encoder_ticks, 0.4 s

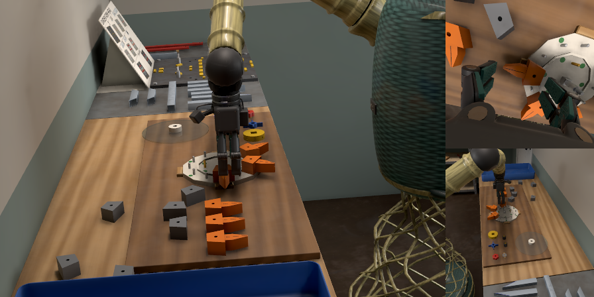R joints 126 4 61 108 -59 -58 84, 575 187 79, 2 1 -100, 3 -100 0, 91. Torso joints 553. Camera 558 1701 704, 2 -93 -36, -100 0 -6
3482,2099,2740,3275,1373,1382,3000,91,553

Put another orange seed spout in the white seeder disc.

3480,2080,2763,3243,1387,1357,3119,91,553
